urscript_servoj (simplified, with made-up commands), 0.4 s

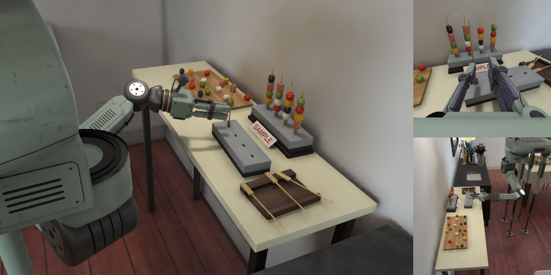R joints -109 60 70 95 59 55 58, 680 388 108, 91 -38 -18, -39 -92 -2, 26. Torso joints 597. Base. Camera 182 -425 598, 41 74 -53, 88 -47 4
servoj([-1.8977, 1.0532, 1.2261, 1.6603, 1.0216, 0.9623, 1.0175])
rq_move(200)
set_torso([0.597])
set_base([0.000, 0.000, 0.0000])

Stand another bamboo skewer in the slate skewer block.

servoj([-1.8478, 1.2364, 1.2895, 1.7288, 1.0462, 1.0667, 0.9112])
set_torso([0.599])
set_base([0.000, 0.000, -0.0001])
